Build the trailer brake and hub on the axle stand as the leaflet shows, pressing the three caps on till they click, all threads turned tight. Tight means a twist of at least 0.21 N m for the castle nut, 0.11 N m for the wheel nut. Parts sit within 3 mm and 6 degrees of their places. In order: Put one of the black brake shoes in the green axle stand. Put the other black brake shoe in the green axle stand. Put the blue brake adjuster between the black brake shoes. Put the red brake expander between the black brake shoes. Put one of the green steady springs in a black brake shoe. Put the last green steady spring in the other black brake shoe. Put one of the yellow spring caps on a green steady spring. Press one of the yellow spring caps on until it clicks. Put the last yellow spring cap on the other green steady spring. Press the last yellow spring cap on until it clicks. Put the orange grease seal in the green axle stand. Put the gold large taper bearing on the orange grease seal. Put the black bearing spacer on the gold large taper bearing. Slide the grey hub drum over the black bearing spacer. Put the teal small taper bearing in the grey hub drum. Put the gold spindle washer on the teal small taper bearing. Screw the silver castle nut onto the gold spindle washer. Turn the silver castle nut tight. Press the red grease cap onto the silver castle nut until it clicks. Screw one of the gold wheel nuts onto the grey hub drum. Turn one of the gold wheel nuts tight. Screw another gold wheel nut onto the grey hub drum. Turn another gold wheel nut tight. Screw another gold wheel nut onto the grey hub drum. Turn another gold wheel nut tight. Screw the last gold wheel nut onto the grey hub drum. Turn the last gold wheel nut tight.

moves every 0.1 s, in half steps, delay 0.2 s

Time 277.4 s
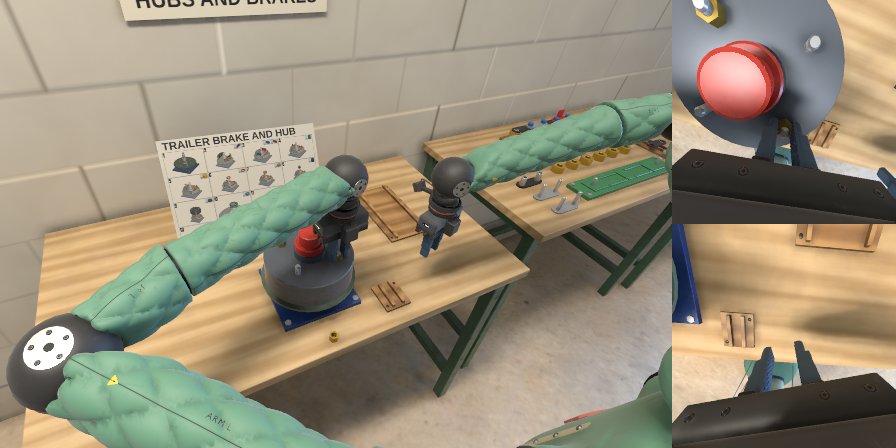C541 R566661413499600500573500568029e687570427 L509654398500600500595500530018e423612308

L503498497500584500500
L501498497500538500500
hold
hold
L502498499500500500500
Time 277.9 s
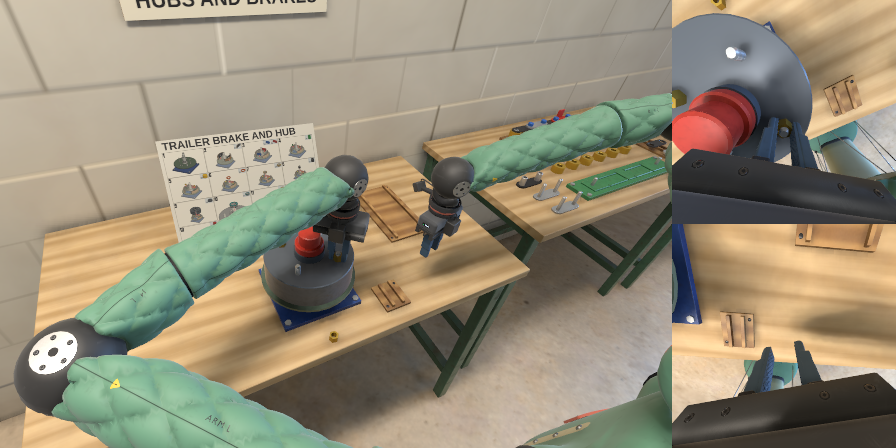C541 R566661413499600500573500568029e687570427 L509654398500600500596500473018e423615308

hold
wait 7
L502498499500466500511
L501498497500430500500
L501498497500406500500e500494500
L503496497501394502500
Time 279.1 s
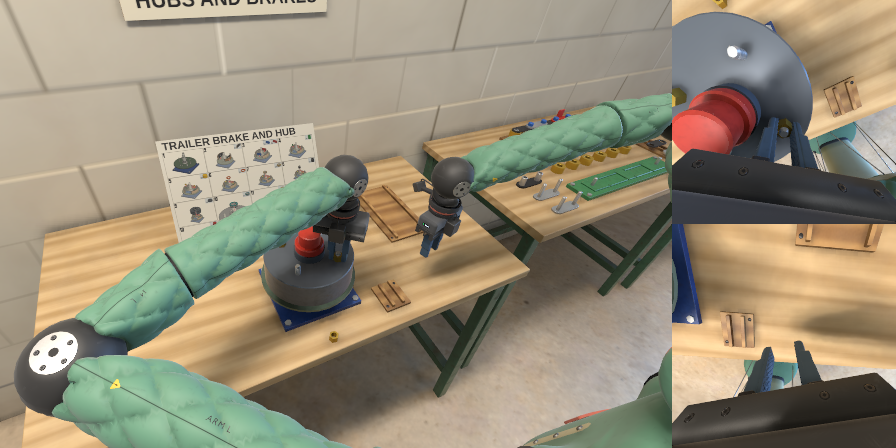C541 R566661413499600500573500568029e687570427 L509654398500600500599500489029e423614308

L504496498501390502500e504484505
L504496500500388500500
L502496499502388499500
L504498498500388500500e501490502
L504498498500388500500
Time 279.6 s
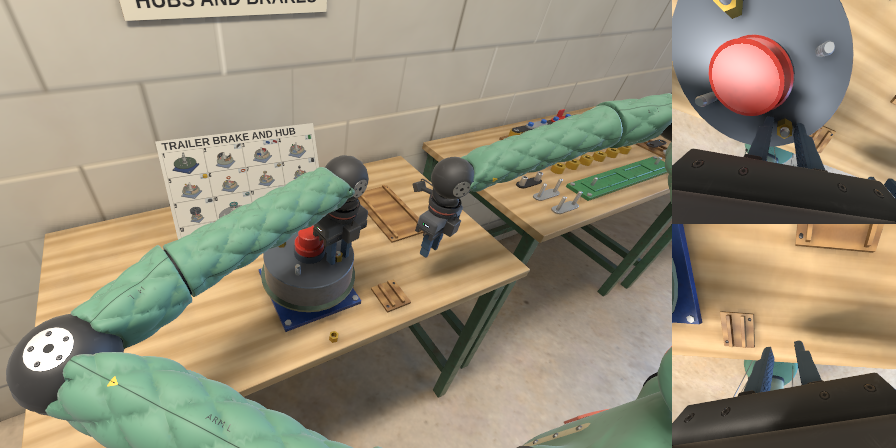C541 R566661413499600500573500568029e687570427 L509654398500600501558500582029e423611307

L504496498500388500500e504486505
L502496499500390500500
L502496499500390500500e504488505
L502498499500386500500
L504496498500390500500e504488505
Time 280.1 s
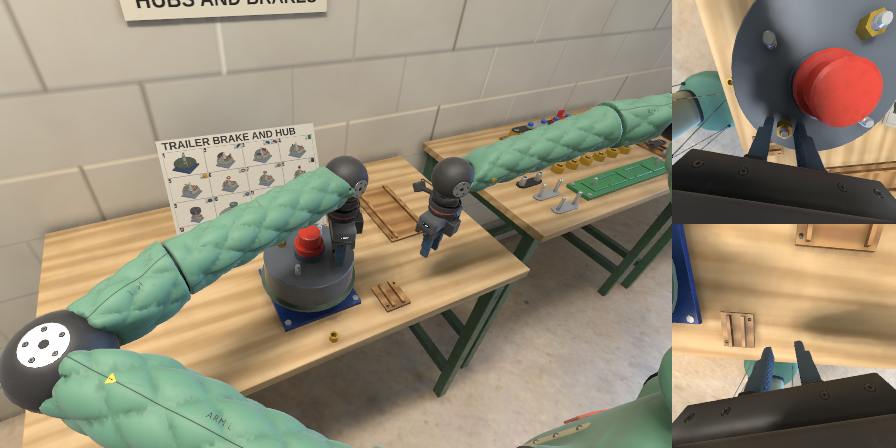C541 R566661413499600500573500568029e687570427 L509654398500600500470500595029e424606306

L504496498500390500500
L502496499500390500500e504488505
L502498499500386500500
L502498499500388500500e504486505
L504496498500388500500
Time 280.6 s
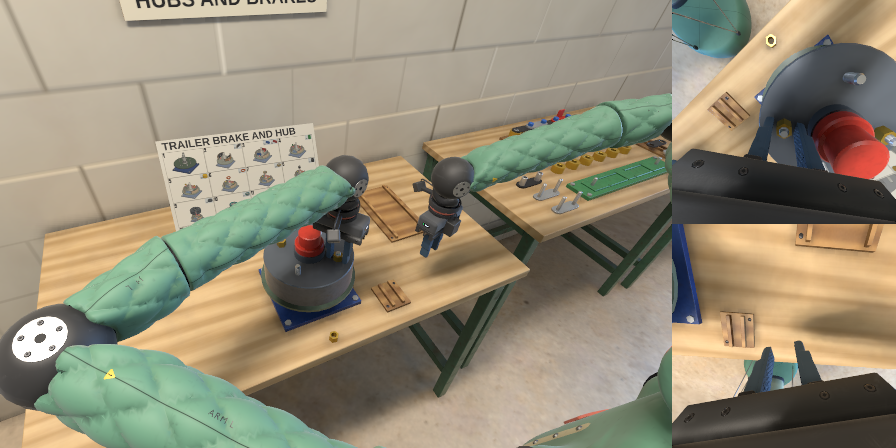C541 R566661413499600500573500568029e687570427 L509654398500600500403500524029e424602305

L504496498500394500500e507484506
L504496498502406499500
L502496499502428499471
L502498499500466500500
hold
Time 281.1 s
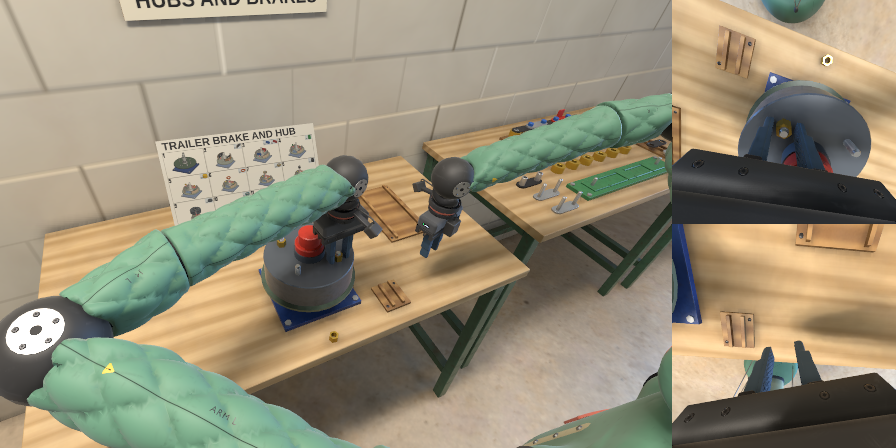C541 R566661413499600500573500568029e687570427 L509654398500600501423501436029e425598304

hold
hold
hold
L501496497500520500500
L501496497501562502500e499512509
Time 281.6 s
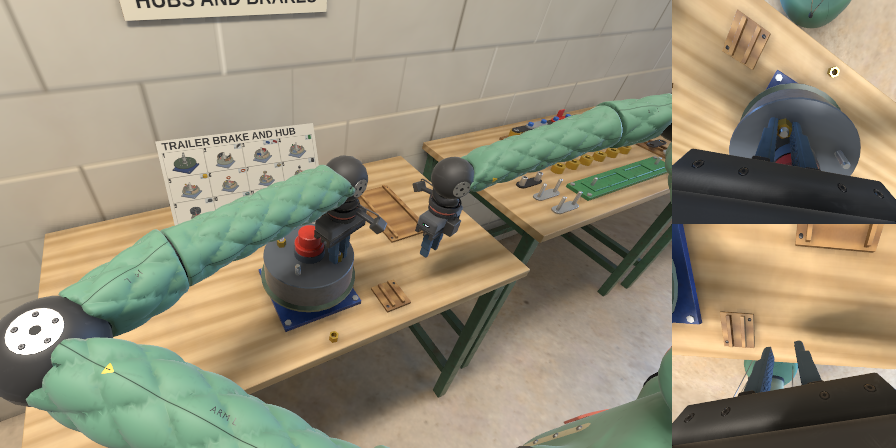C541 R566661413499600500573500568029e687570427 L509654398500600500428500431018e425598304

L502496499501596502500
L502496499500610500500e498520512
L502496499501610502500
L502496499501612502500e501516513
L501496497500614500500
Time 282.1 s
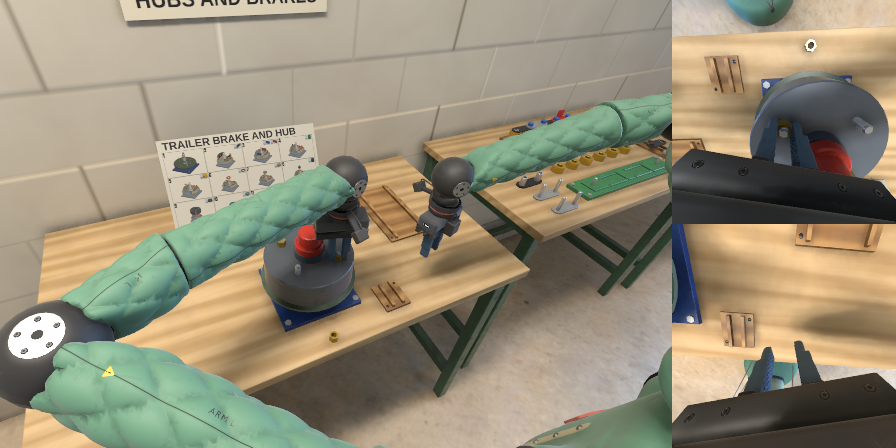C541 R566661413499600500573500568029e687570427 L509655398500600500400500501018e424602305

L501496497501612502500e500518511
L501496497501612502500
L502496499501610502500e501516513
L502496499501612502500
L502496499501614502500
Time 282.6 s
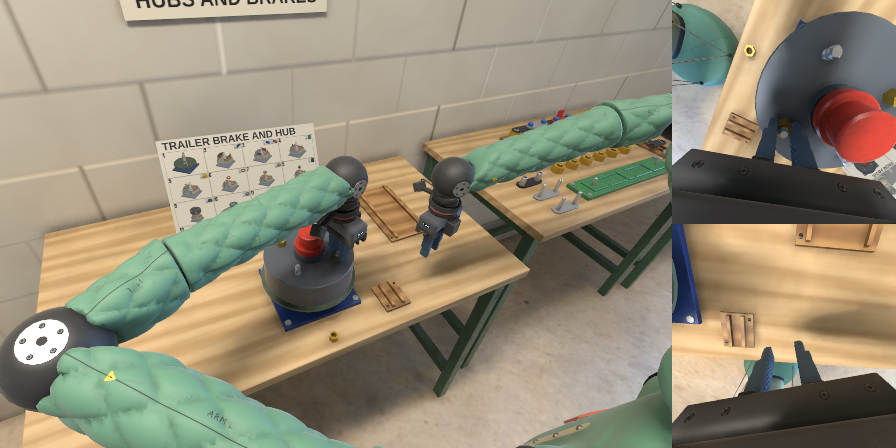C541 R566661413499600500573500568029e687570427 L509655398500600500449500586018e424606306

L502496499501614502500e501520513
L502496499501612502500
L502496499501610502500e499516509
L502496499500612500500
L502496499500612500500e499518509
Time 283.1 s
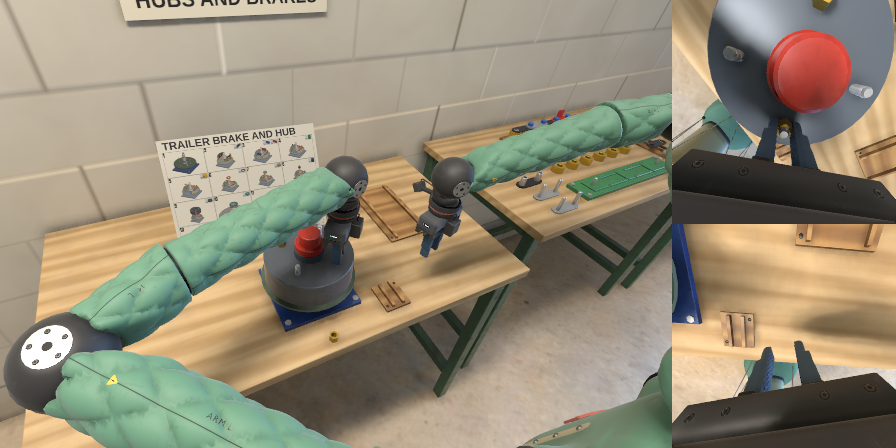C541 R566661413499600500573500568029e687570427 L509655398500600500556500583018e423610307

L502496499503612501500
L502496499501612502500e499514507
L502496499500614500500
L502496499500612500500e502514510
L502496499500610500500
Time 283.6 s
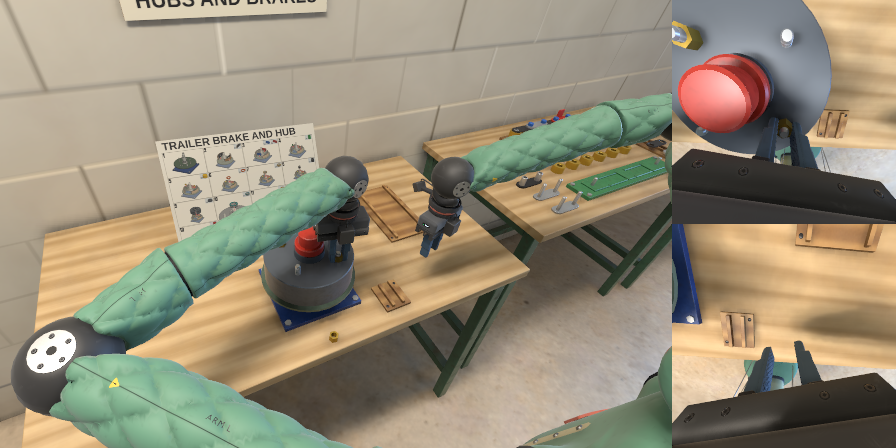C541 R566661413499600500573500568029e687570427 L509655398500600500600500505018e423614308

L502496499500590500500
L502496499500548500500
hold
hold
L502496499500458500511e502494504
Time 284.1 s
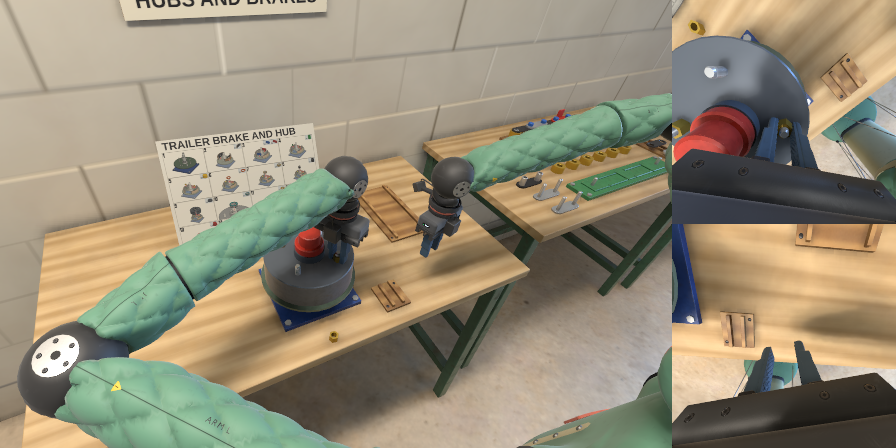C541 R566661413499600500573500568029e687570427 L509655398500600500584500446018e423617308

L502496499500416500500
L502496499500394500500e504488505
L502496499500388500500
L504496498500388500500e504486505
L504498498500390500500
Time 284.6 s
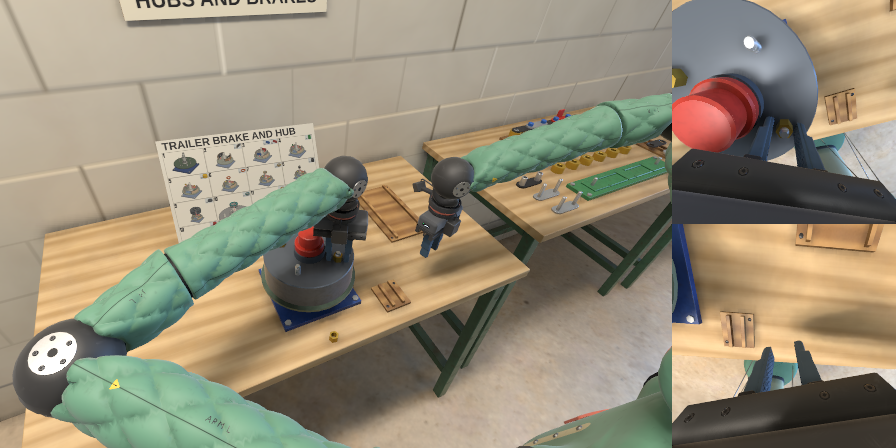C541 R566661413499600500573500568029e687570427 L509655398500600500599500513029e423614307

L504496498501388502500
L504498498501388502500e501490502
L502498499500386500500
L502496499500390500500e504488505
L502496499500390500500
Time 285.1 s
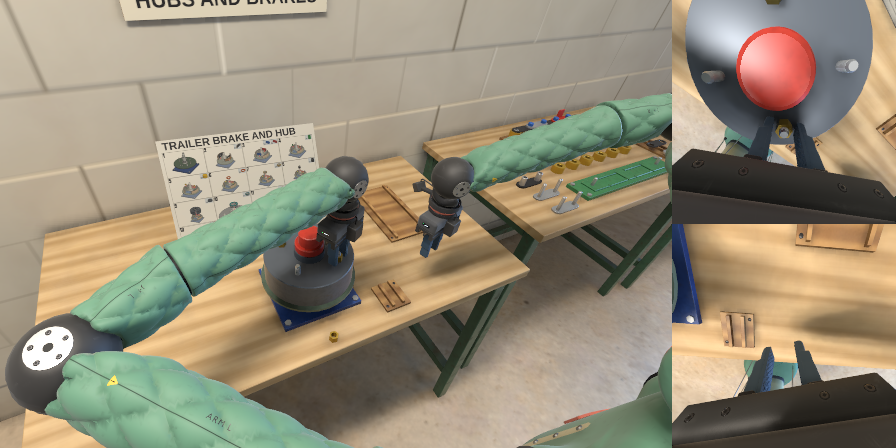C541 R566661413499600500573500568029e687570427 L509655398500600500541500591029e423610307

L504496498500390500500e504486505
L504498498500386500500
L504496498500388500500
L502496499500390500500e503488503
L502496499500388500500
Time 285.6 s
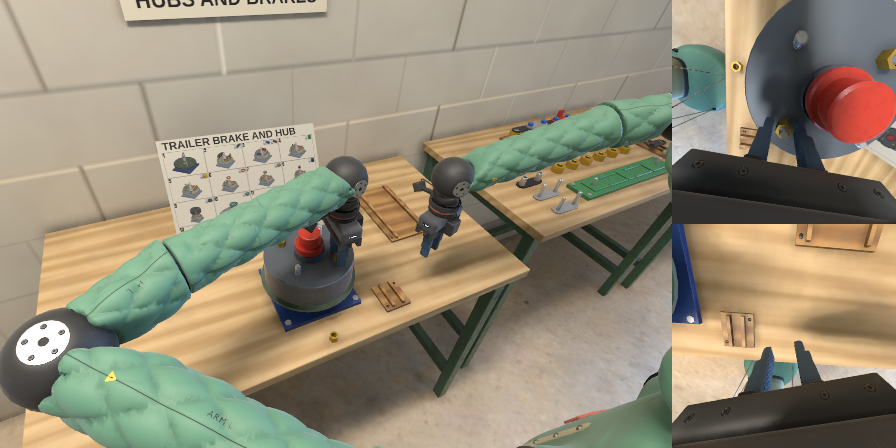C541 R566661413499600500573500568029e687570427 L509655398500600500444500583029e424606306

L502496499500386500500
L504498498500390500500e504488505
L502498499500390500500
L504496498500390500500e503486503
L504498498500390500500
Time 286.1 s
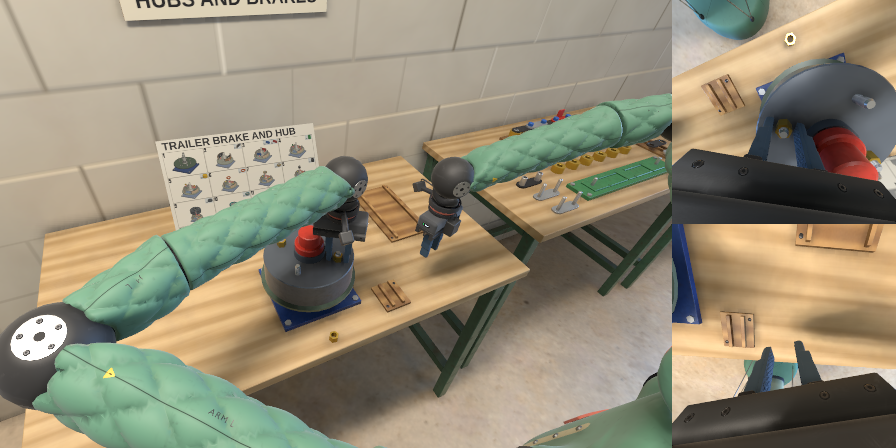C541 R566661413499600500573500568029e687570427 L509655398500600500400500495029e424602305

L504496498501388502500e504484505
L502496499500388500500
L502496499502390499500e505484502
L502496499500392500500
L504496498500402500471
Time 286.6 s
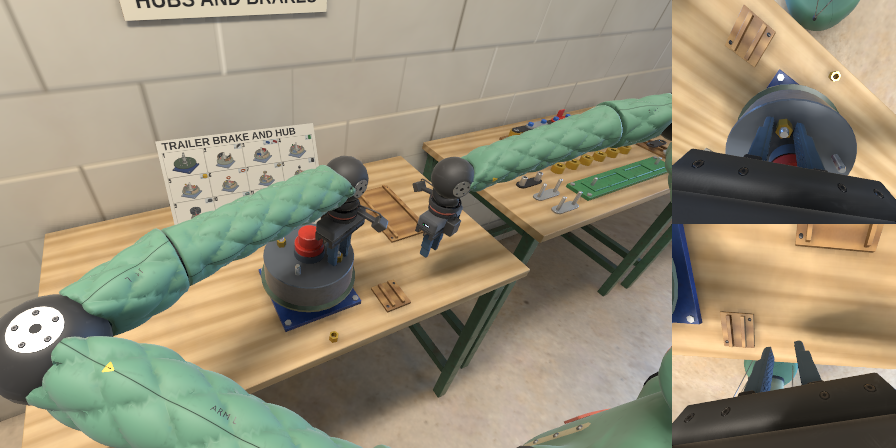C541 R566661413499600500573500568029e687570427 L509655398500600500451500413029e425597304

L504498498500438500500
L502498499500478500500
L502496499500496500500
L502496499501506502500
L502496499501546502500e501504508
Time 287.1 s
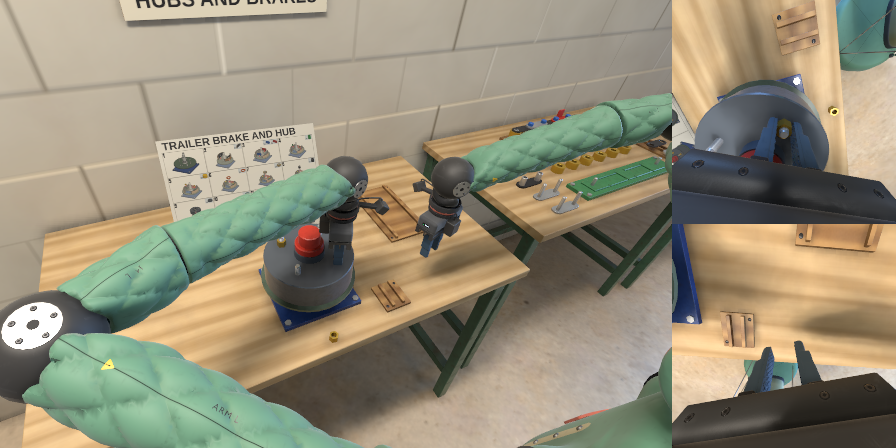C541 R566661413499600500573500568029e687570427 L509655398500600500496500400019e426595304

L502496499500588500500
L502496499500608500500e498520510
L502496499500612500500
L502496499500610500500
L504496498500612500500e498518512
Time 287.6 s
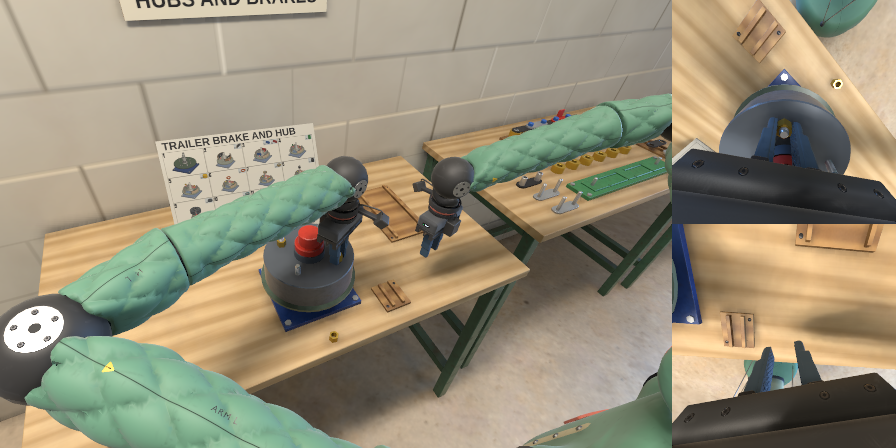C541 R566661413499600500573500568029e687570427 L509655398500600500431500428018e425598304

L504496498501610502500
L504496498501612502500
L501496497500612500500e498524510
L501496497500610500500
L501496497499610503500e501516513
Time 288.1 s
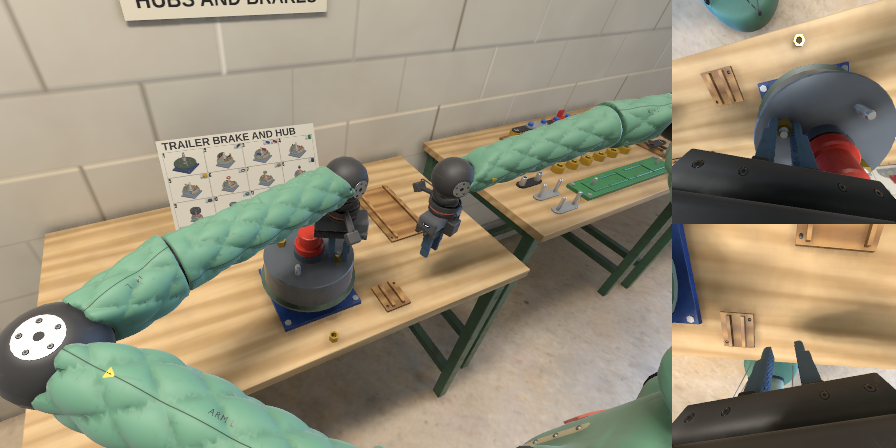C541 R566661413499600500573500568029e687570427 L509655398500600501405500532018e424603305

L502496499499610503500
L502496499500612500500e501518513
L502496499500610500500
L502496499501614502500e500516511
L502496499501612502500
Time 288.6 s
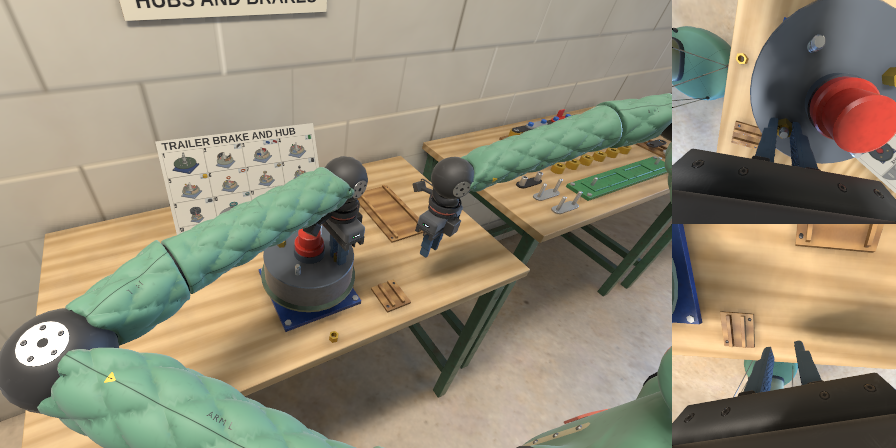C541 R566661413499600500573500568029e687570427 L509655398500600500476500597018e423607306

L502496499501614502500e500518511
L502496499501612502500
L502496499501610502500e500518511
L502496499501612502500
L502496499501612502500e499518509
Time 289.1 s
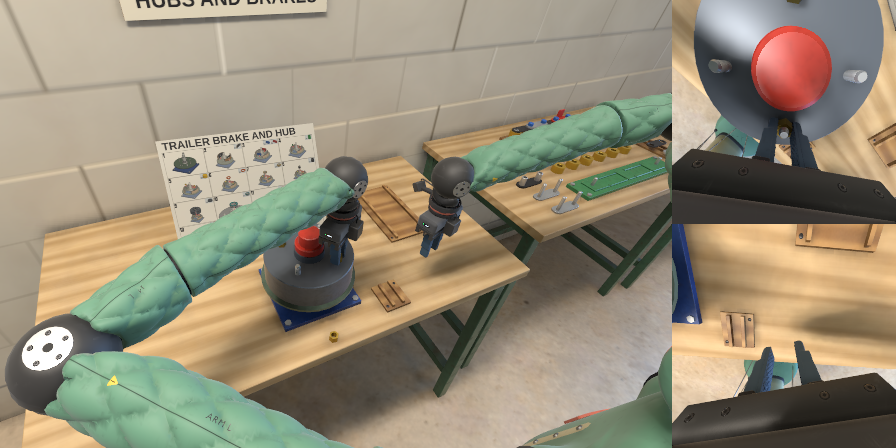C541 R566661413499600500573500568029e687570427 L509655398500600500563500577018e423611307

L502496499500612500500e502512510
L502496499500610500500
L502496499503610501500e502518510
L502496499500574500500
hold
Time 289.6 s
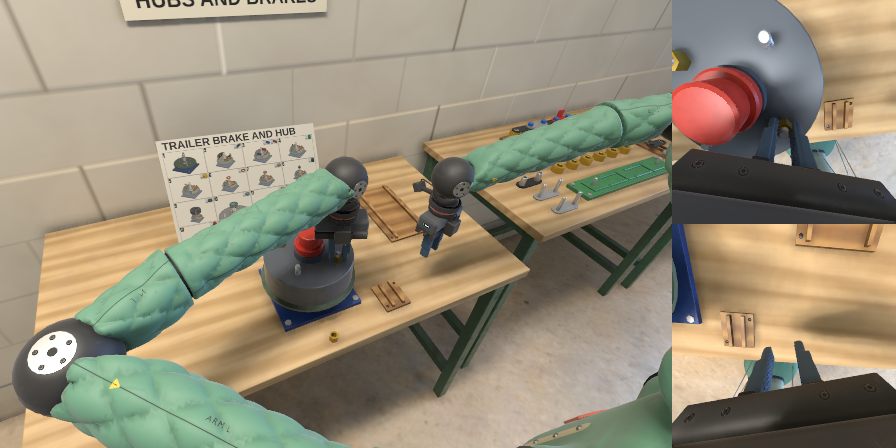C541 R566661413499600500573500568029e687570427 L509655398500600500599500487018e423615308

hold
L502496499500500500500
hold
L502496499500498500511
L502496499502466499500
L502496499502426499500e503490503
L504496498500400500500
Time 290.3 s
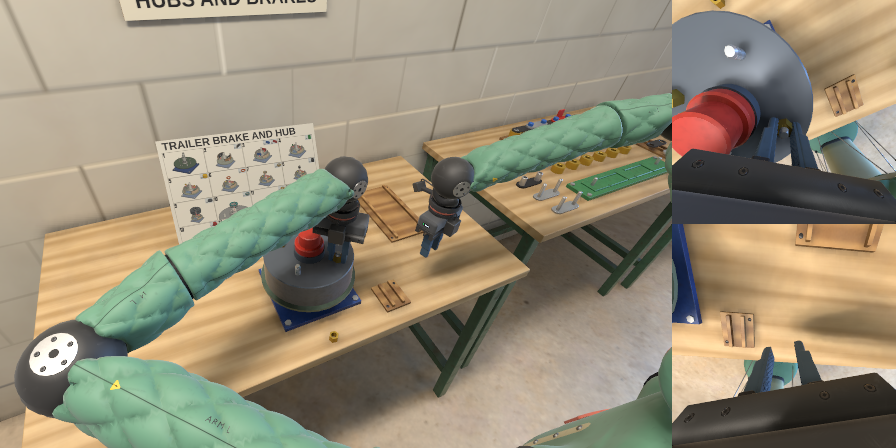C541 R566661413499600500573500568029e687570427 L509655398500600500597500476029e423615308

L504496498500392500500
L504498498500390500500e502494504
L502498499500390500500
L502496499500388500500e504486505
L504498498500388500500
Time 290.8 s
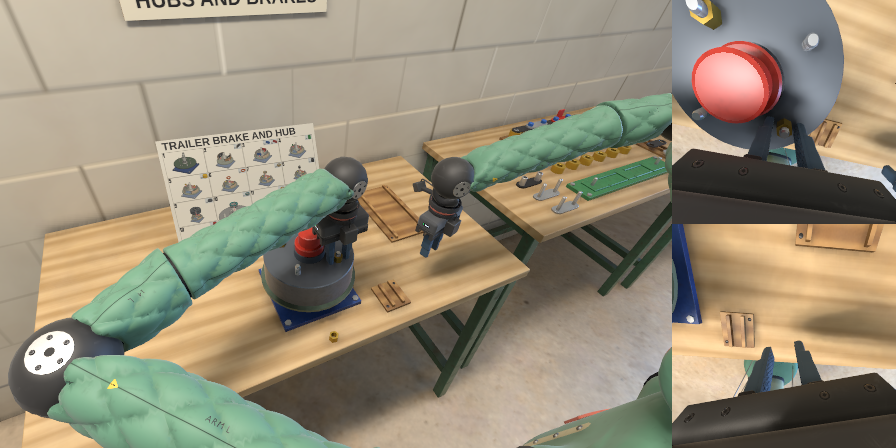C541 R566661413499600500573500568029e687570427 L509655398500600501577499564029e423612307

L504496498500386500500e504488505
L504498498500388500500
L502496499500388500500e504488505
L502496499500388500500
L502496499500388500500e504486505
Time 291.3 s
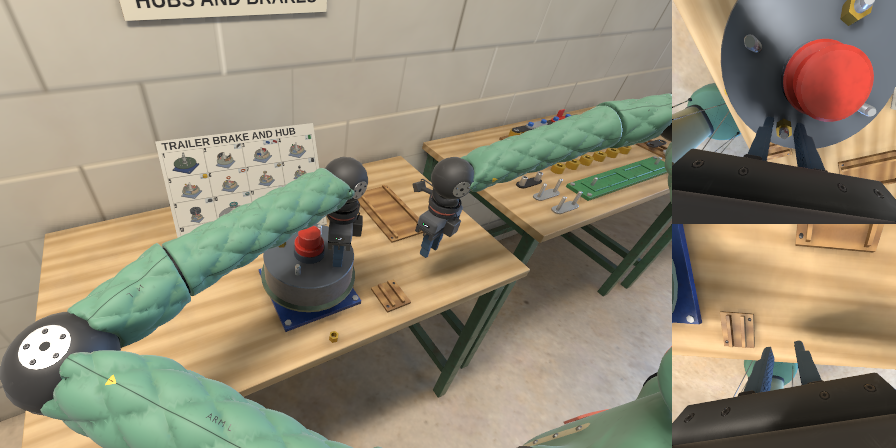C541 R566661413499600500573500568029e687570427 L509655398500600501487499599029e423608306

L504498498500388500500
L504496498500390500500e504486505
L502496499500388500500
L502496499500386500500e504486505
L502498499500388500500
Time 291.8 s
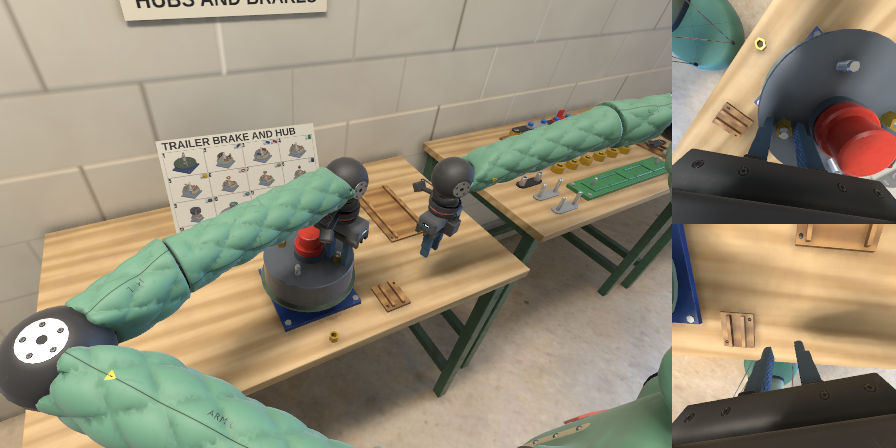C541 R566661413499600500573500568029e687570427 L509655398500600501409499541029e424603305

L504496498502388499500e503488501
L504498498502388499500
L504496498500388500500e503486503
L502496499500388500500
L502496499500388500500e506482504
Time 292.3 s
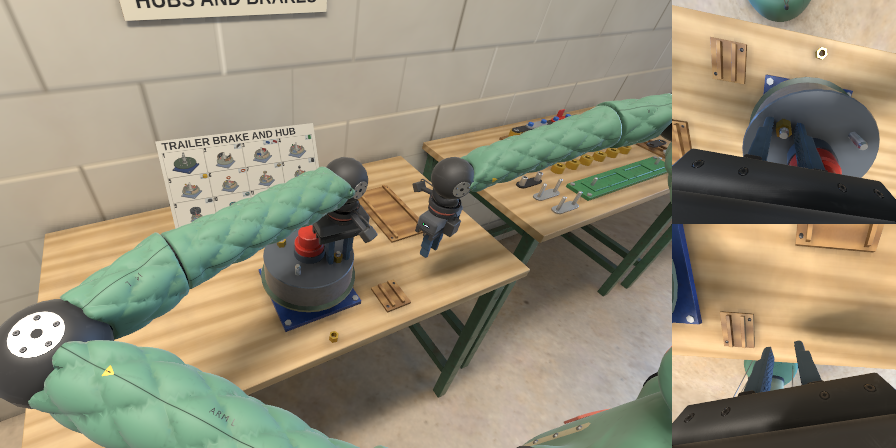C541 R566661413499600500573500568029e687570427 L509655398500600501417500444029e425599304

L502496499500388500500
L504496498500392500500
L504498498500400500471e504486505
L502498499502430499500
L504496498502468499500
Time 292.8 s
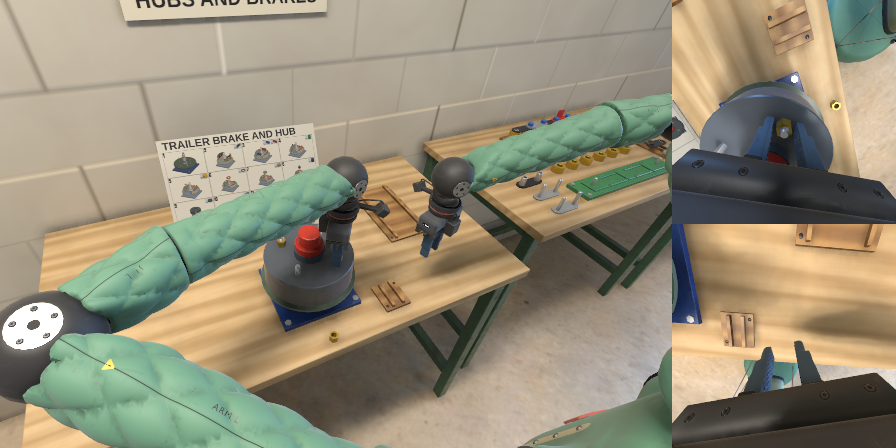C541 R566661413499600500573500568029e687570427 L509655398500600500503500400029e426594304

L504498498500494500500
hold
hold
L504498498500530500500
L504498498500562500500
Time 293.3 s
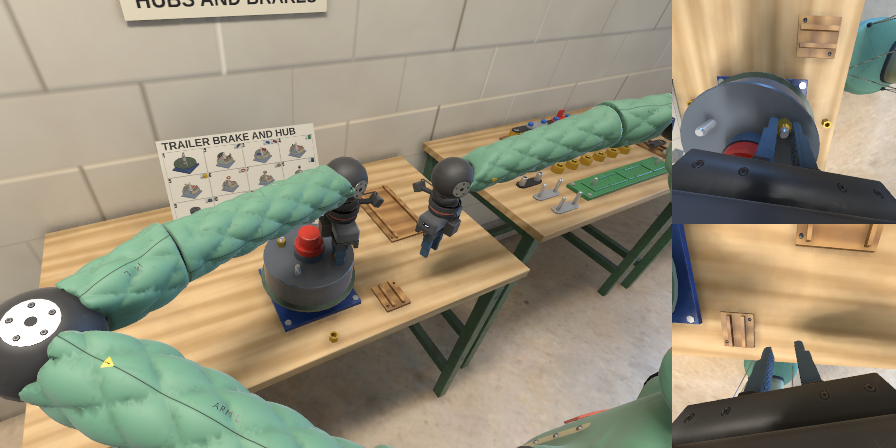C541 R566661413499600500573500568029e687570427 L509655398500600501526501403018e426593303

L504498498500586500500e498518512
L504498498500604500500
L504498498501614502500e499522513
L504498498501616502500
L504498498501614502500e498522512
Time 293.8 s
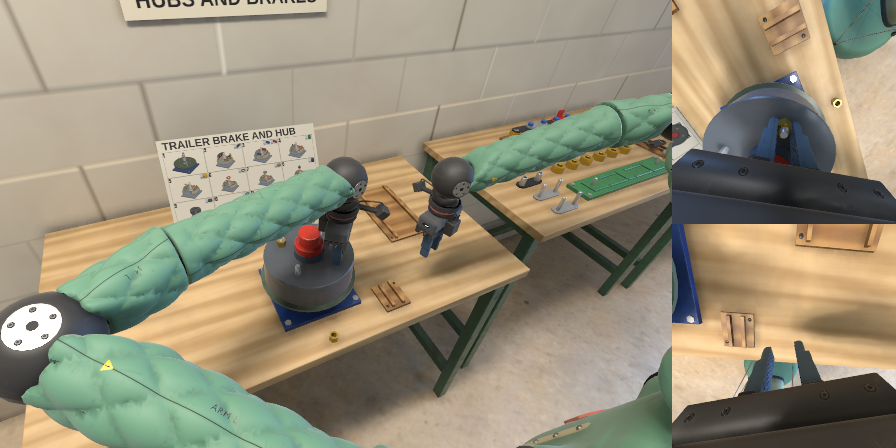C541 R566661413499600500573500568029e687570427 L509655398500600501459501409018e425597304

L504498498500614500500
L504498498501616502500e498520512
L504498498501614502500
L502498499500616500500e498522512
L501498497500614500500
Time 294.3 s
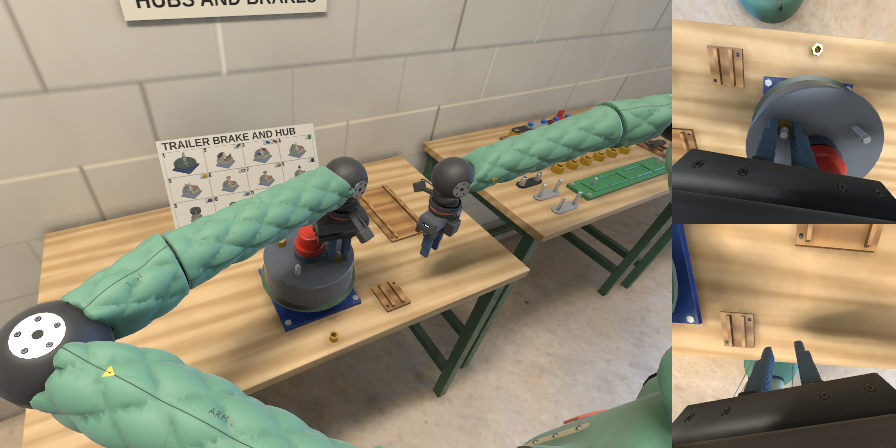C541 R566661413499600500573500568029e687570427 L509655398500600501400500491018e424602305

L501498497501612502500e500520511
L501498497501614502500
L502498499501616502500e500516511
L502498499501612502500
L502498499501614502500
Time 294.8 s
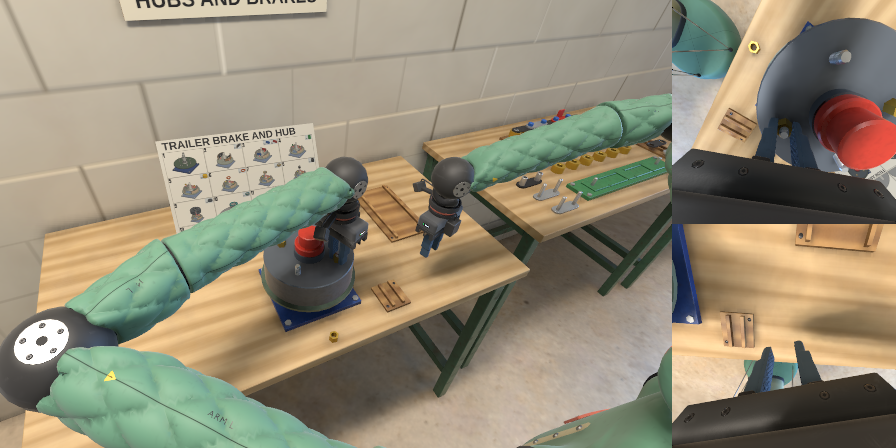C541 R566661413499600500573500568029e687570427 L509655398500600500442500581018e424606306

L502498499501612502500e500518511
L502498499501612502500
L502498499501614502500
L502498499501618502500e500520511
L502498499501616502500
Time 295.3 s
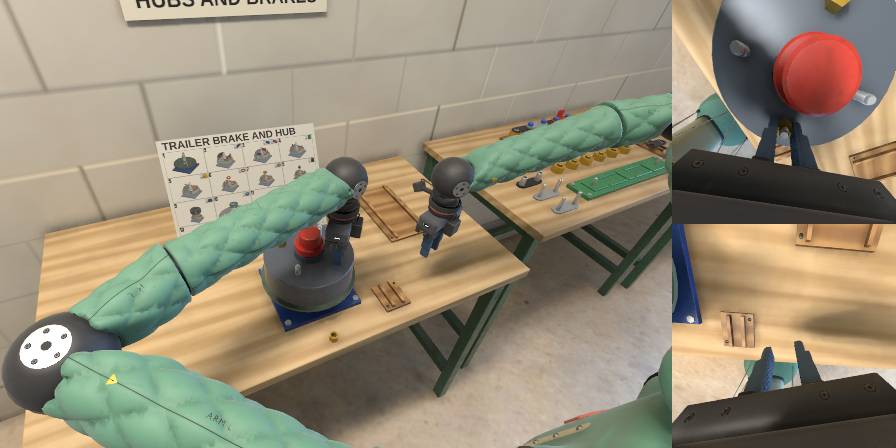C541 R566661413499600500573500568029e687570427 L509655398500600500540500591018e423611307

L502498499500616500500e499516507
L502498499502614499500
L502498499502614499500e501518508
L502498499500610500500
L502498499500596500500
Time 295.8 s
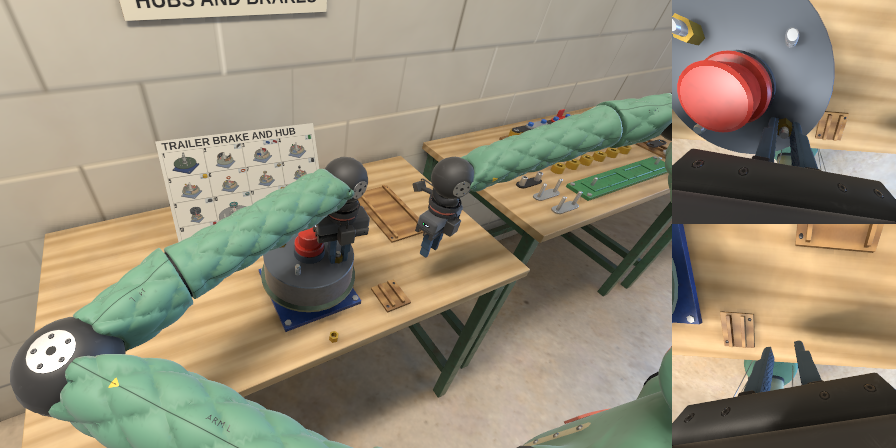C541 R566661413499600500573500568029e687570427 L509655398500600500600500510018e423614308

L502498499500578500500e501512508
L502498499500498500500
hold
hold
hold
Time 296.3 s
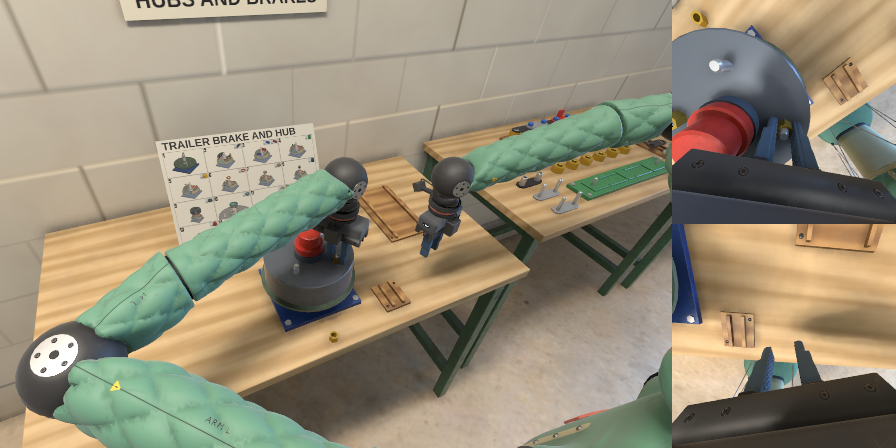C541 R566661413499600500573500568029e687570427 L509655398500600500594500465018e423616308

hold
L502496499500498500511
hold
hold
L504498498
hold
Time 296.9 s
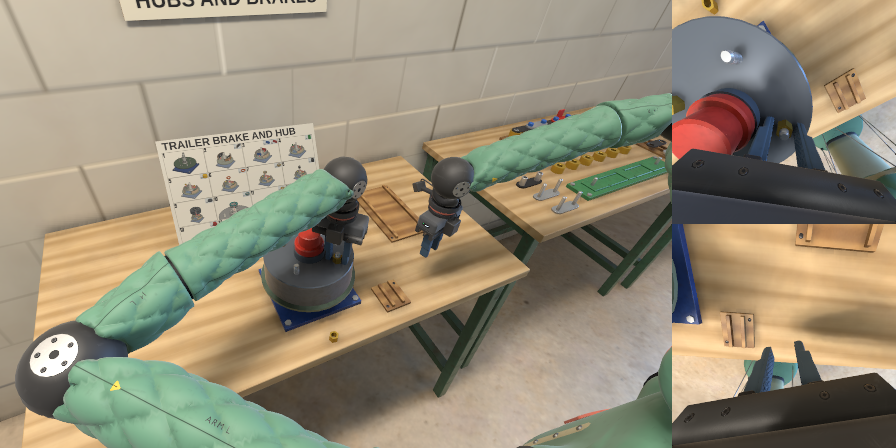C541 R566661413499600500573500568029e687570427 L509655398500600500594500466029e423616308

L504488498
R502498499500500500505 L504474498
R494498492500492500500 L504454498
R482500479499480498500 L502438499
R469504468498462496500 L491418499501490502500
R457506460496448495500 L478404499501476502500e505462496
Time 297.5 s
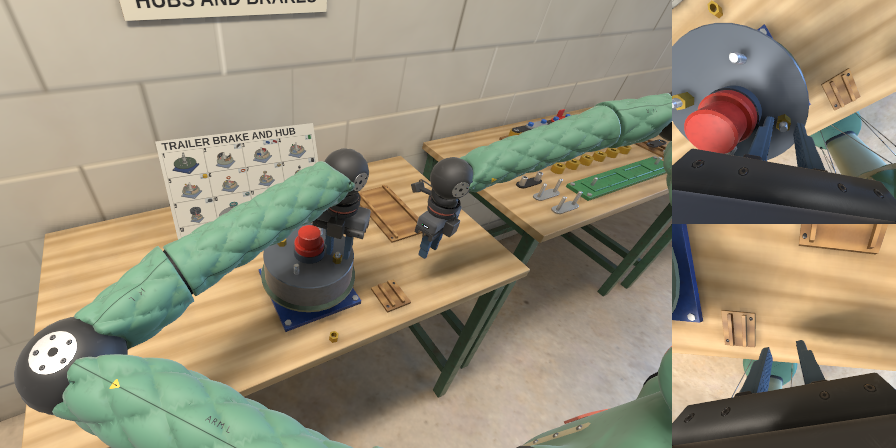C541 R564661410500600500566500576034e685570428 L509645398500600500594500467029e423613308

R452506455496442495500 L452416501500464500500e498470479
R452506453498438494500 L425442502500460500500e491486465
R452506455499436494500 L408472503500460500500e486504458
R454506459499434494500 L408494503500460500500e486510458
R460506463499436494500 L412510503500462500500
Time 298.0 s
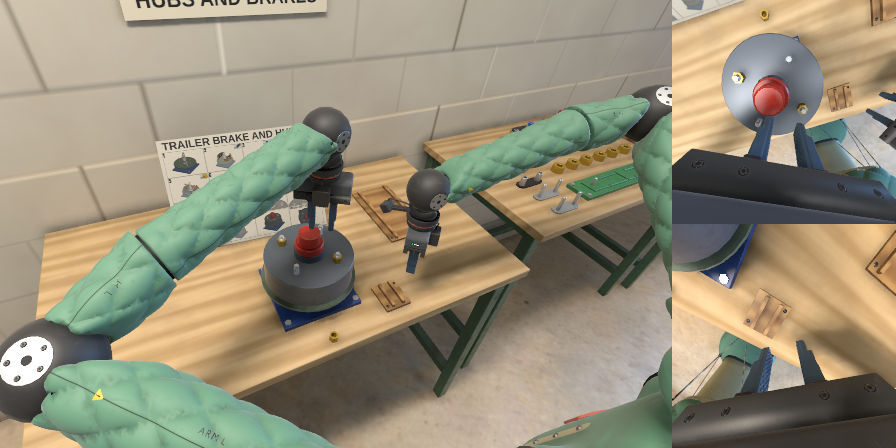C541 R551663399507600500516499599034e666574431 L491630399500600500600500499029e422607300

R463508464501438493500e426516506 L416518503501462502500
R461504465501438493500e422512501 L421522503501460502500
R461506465503436492500e424514500 L422526501501460502500
R461506465504434494500e426518499 L420530502500460500500
R460506467504436494500e432518499 L420530502500462500500
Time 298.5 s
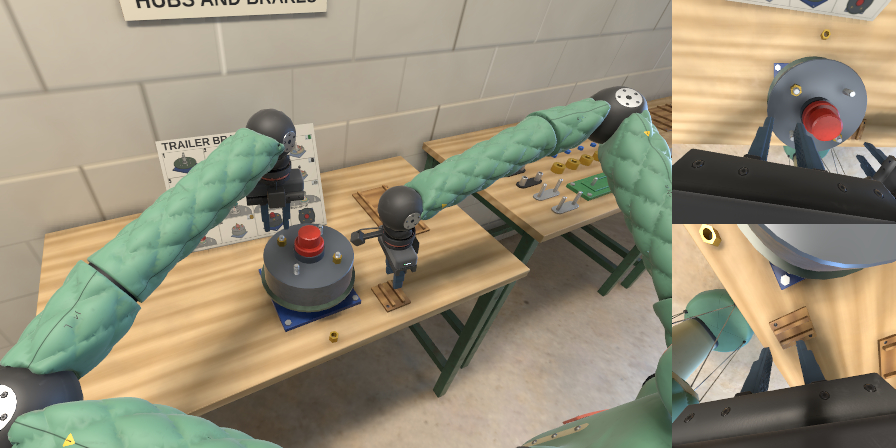C541 R539666390512599506458499591034e647576431 L468637400500600500594500535029e418611289

R460506467504438494500e430518495 L421534503501460502500
R459508465505436496500e431516492 L421540503501460502500
R459506465507436497500 L421542503501462502500
R459508465507436497500 L416546501501460502500
R456510464507436497500 L422550501500464500500
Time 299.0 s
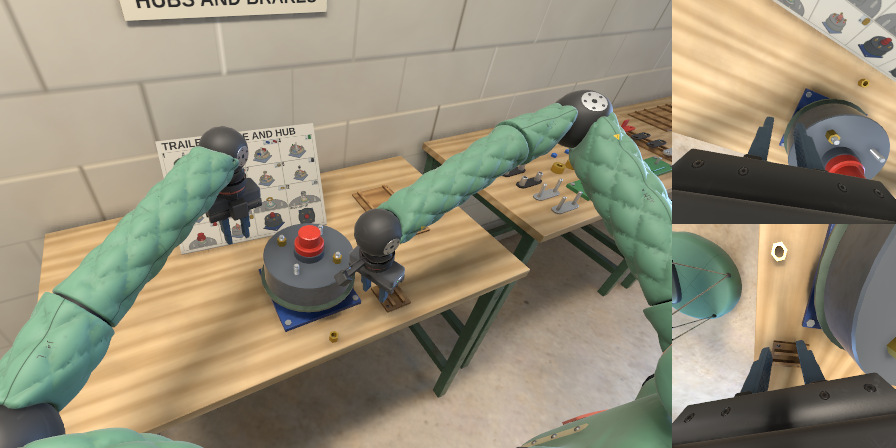C541 R528668381510598518414499552034e630578429 L446648401500600500575500566029e416616281

R455512465507438497500 L434552502500470500500
R450514460508436499500e440518487 L452544501501476502500
R450516460506436499500e441518484 L474532500501484502500
R453520461507440501500 L491516499
R459524465507448501500 L500504500500498500500
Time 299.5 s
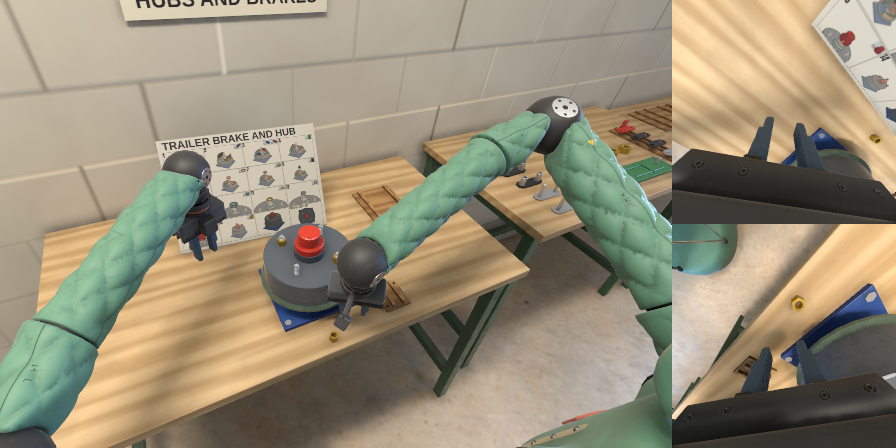C541 R516672373500596526400500502034e615580425 L432659401500600500559500581029e415621277

R472524475505462502500
R483518486503476501500
R495512493501486502500
hold
R502500499
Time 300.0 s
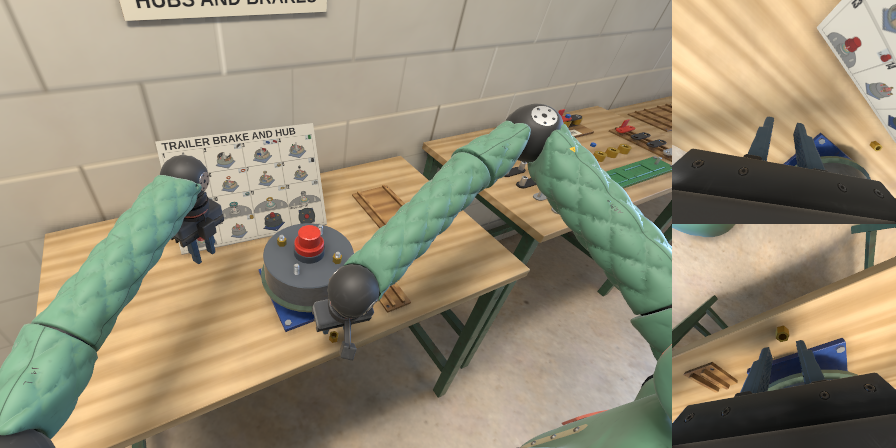C541 R508678367490595529405499470034e608584424 L432660401500600500558500581029e415621277

R501498497500500500500
L502498499
hold
hold
hold
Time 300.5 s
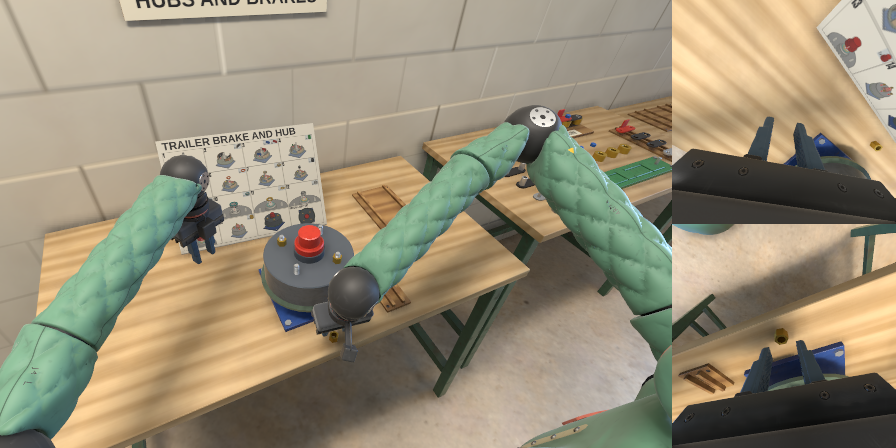C541 R508679367490595529405499470034e608584424 L432661401500600500558500581029e415622277

R503498501500490500500
R503500501500476500500
R503500501500464500500
R502502499500456500500
R500502500500456500500
R500502500502458499500e514518513
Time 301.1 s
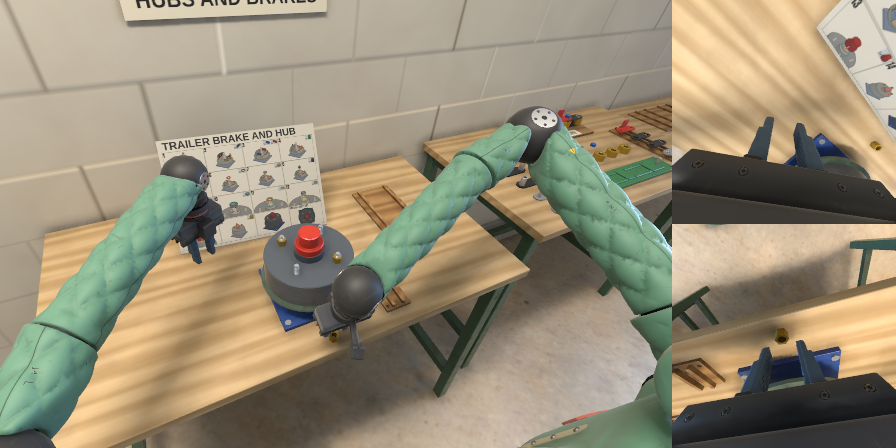C541 R508679367485595526412500452034e612586426 L432661401500600500558500581029e415622277

R502500499500464500500
R502502499501474502500
R502516499501486502500
R502528499
R502526499
